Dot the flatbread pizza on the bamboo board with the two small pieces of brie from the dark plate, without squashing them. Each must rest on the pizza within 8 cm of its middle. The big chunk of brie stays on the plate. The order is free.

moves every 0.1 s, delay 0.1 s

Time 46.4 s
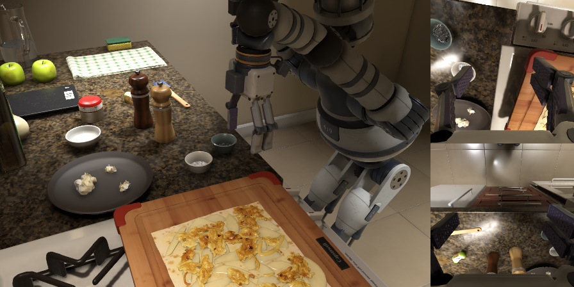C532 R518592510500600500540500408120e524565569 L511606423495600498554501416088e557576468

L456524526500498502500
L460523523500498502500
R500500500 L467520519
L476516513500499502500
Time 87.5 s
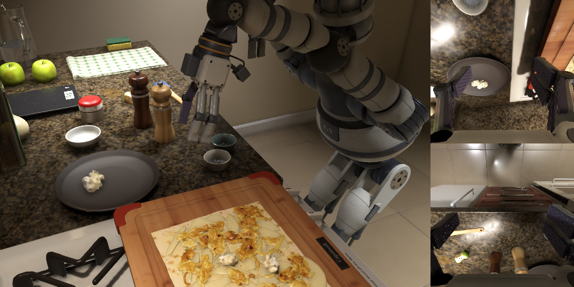C532 R517592511500600500540500408120e523566571 L486600422470593479537491408090e559576459

done
